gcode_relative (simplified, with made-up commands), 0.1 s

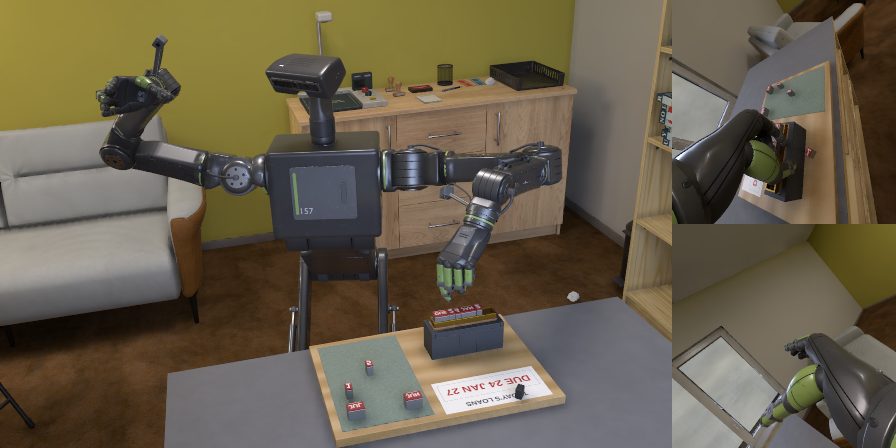R 381 -316 526, 83 55 -2, 54 -81 22, 96, tips 15 -12 123, 21 106 124, 4 106 125, -13 107 122, -28 104 102. L 465 294 120, 4 3 -100, -73 68 -2, 12, tips 15 -28 124, 15 -66 125, 6 -43 74, -10 -40 66, -21 -39 60. Base. Camera 1630 185 820, -90 -9 -42, -7 100 -6

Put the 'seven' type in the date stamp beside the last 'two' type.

T2 G91 G1 X-0.9 Y-1.3 Z-2.5 A0.8 B-0.8 C-3.9 S11.8
